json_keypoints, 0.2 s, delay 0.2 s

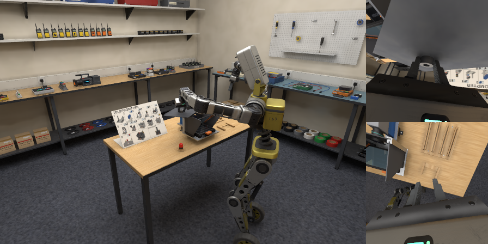R 306 -400 368, 26 0 -97, 0 -100 0, 30. L 579 25 281, 31 -45 -84, 82 58 -1, 33. Base. Camera -51 1502 874, 36 -85 -39, -92 -38 -1
{"right": {"points": [274.7, -399.9, 484.3, 305.6, -374.8, 368.4, 305.6, -424.5, 368.3]}, "left": {"points": [542.0, 78.8, 381.6, 600.9, 40.0, 280.9, 557.6, 9.3, 281.5]}, "base": [0.0, 0.0, 0.000]}

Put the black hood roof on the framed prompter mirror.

{"right": {"points": [274.1, -400.0, 484.4, 305.2, -375.0, 368.5, 305.1, -424.6, 368.4]}, "left": {"points": [478.6, 23.2, 369.4, 511.7, -39.5, 272.0, 493.0, -46.6, 272.3]}, "base": [-0.1, -0.1, 0.000]}
